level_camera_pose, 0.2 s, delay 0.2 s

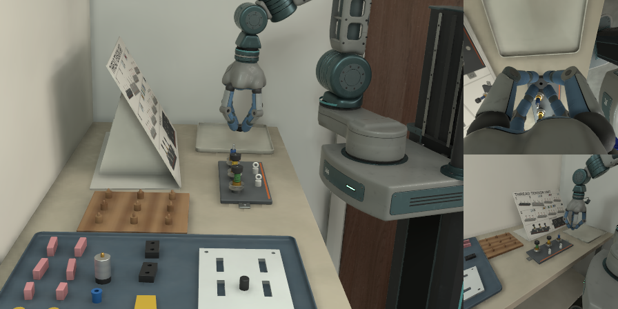R 38 410 1476, -5 100 1, 67 4 -74, 20, tips 0 -19 157, 20 0 157, 0 20 157, -19 0 157. Base. Camera 504, 1 32 95, 100 -4 0
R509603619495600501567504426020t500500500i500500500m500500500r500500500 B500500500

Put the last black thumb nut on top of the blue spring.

R506600600496600498591503458005t500508496i485500493m500487494r515500493
